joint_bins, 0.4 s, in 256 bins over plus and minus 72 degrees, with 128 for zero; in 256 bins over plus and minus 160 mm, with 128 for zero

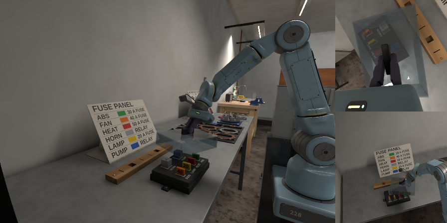R joints 75 13 -4 121 50 44 63, 252 -431 149, 59 -25 -77, -37 -93 2, 13. Torso joints 457. Base. Camera 842 -182 323, -85 -49 -16, -50 86 2

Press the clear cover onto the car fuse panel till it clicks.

124 140 138 114 107 143 122 0 128 128 128 128
